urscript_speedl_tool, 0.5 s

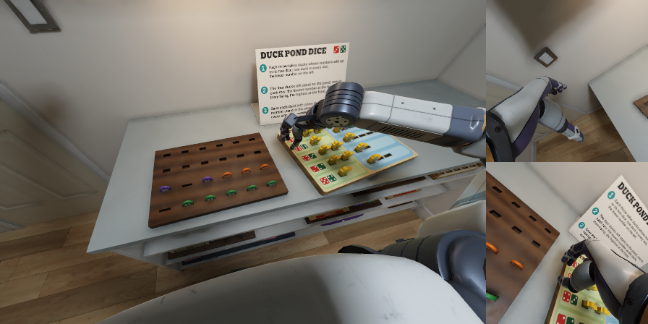R 157 385 398, 0 100 0, -32 0 95, 29, tips 15 25 124, 24 68 126, 6 69 126, -10 40 66, -21 39 59. L -508 68 367, 0 100 0, 25 0 -97, 96, tips 15 12 123, 21 -106 124, 4 -106 125, -13 -107 122, -28 -104 102. Base. Head -15 51. Camera 1286, 0 78 63, 100 0 0

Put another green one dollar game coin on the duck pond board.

speedl(in_tool([0.244, -0.015, 0.001, -0.01, 0.00, 0.03]), a=5) # right
rq_move(177) # right
set_thumb([0.000, 0.000, 0.000]) # right
set_index([0.000, 0.000, 0.000]) # right
set_middle([0.000, 0.000, 0.000]) # right
set_ring([0.000, 0.000, 0.000]) # right
set_little([0.000, 0.000, 0.000]) # right
speedl(in_tool([0.000, 0.000, 0.000, 0.00, 0.00, 0.00]), a=5) # left
rq_move(0) # left
set_thumb([0.000, 0.000, 0.000]) # left
set_index([0.000, 0.000, 0.000]) # left
set_middle([0.000, 0.000, 0.000]) # left
set_ring([0.000, 0.000, 0.000]) # left
set_little([0.000, 0.000, 0.000]) # left
set_base([0.000, 0.000, 0.000])
set_head([0.00, 0.00])
